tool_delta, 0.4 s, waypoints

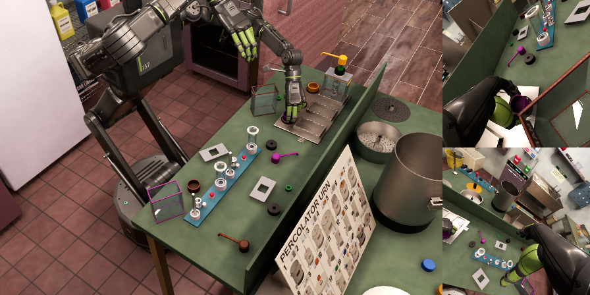R 43 618 985, 0 100 0, 76 0 -65, 96, tips 15 -12 123, 21 106 124, 4 106 125, -13 107 122, -28 104 102. L 263 1029 1152, 2 100 -1, -7 2 100, 38, tips 15 -19 124, 24 -73 125, 7 -73 126, -10 -42 56, -22 -42 51. Base. Camera 1066, -1 73 69, 100 1 0

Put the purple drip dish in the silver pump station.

R500500500500500500500 L500500506500500501485t501490498i500506499m500506499r500500500l500500500 B500500500
